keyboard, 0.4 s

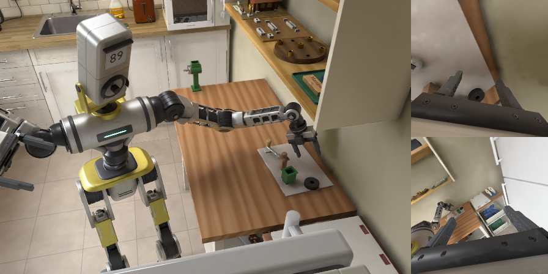R -415 562 616, 95 30 -6, -13 20 -97, 110. L 411 955 1094, 40 90 -17, 81 -44 -39, 75. Base. Camera 1854, -1 62 79, 100 2 0

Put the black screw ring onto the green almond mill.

L> d10 f6 s40 k3 q14 j7 z3
